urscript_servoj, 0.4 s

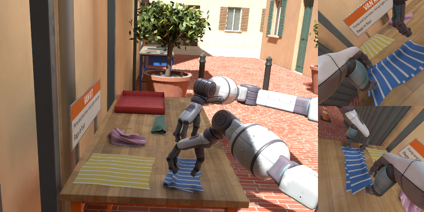R joints 126 47 -78 99 86 -65 9, 818 -130 949, 0 0 -100, 73 68 0, 40, tips 22 28 153, 30 88 154, 6 88 154. L joints 116 41 -72 105 53 -75 48, 845 88 910, 11 0 -99, -97 24 -11, 48, tips 21 -24 153, 30 -92 155, 6 -93 154. Torso joints 270. Base. Camera 963 1219 1459, -1 -97 -26, -100 -1 4
servoj([2.1966, 0.8286, -1.3542, 1.7261, 1.4923, -1.1371, 0.1647]) # right
rq_move(170) # right
set_thumb([0.022, 0.028, 0.153]) # right
set_index([0.030, 0.088, 0.154]) # right
set_middle([0.006, 0.088, 0.154]) # right
servoj([2.0321, 0.7166, -1.2482, 1.8281, 0.9204, -1.3033, 0.8441]) # left
rq_move(151) # left
set_thumb([0.021, -0.024, 0.153]) # left
set_index([0.030, -0.092, 0.155]) # left
set_middle([0.006, -0.093, 0.154]) # left
set_torso([0.270])
set_base([0.000, 0.000, 0.0000])

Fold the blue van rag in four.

servoj([2.1795, 0.8128, -1.3344, 1.7118, 1.5711, -1.1394, 0.0094]) # right
servoj([2.0624, 0.7292, -1.2251, 1.7559, 1.1532, -1.2243, 0.5118]) # left
rq_move(167) # left
set_thumb([0.022, -0.029, 0.153]) # left
set_index([0.030, -0.088, 0.155]) # left
set_middle([0.006, -0.090, 0.154]) # left
set_base([0.000, 0.000, -0.0001])
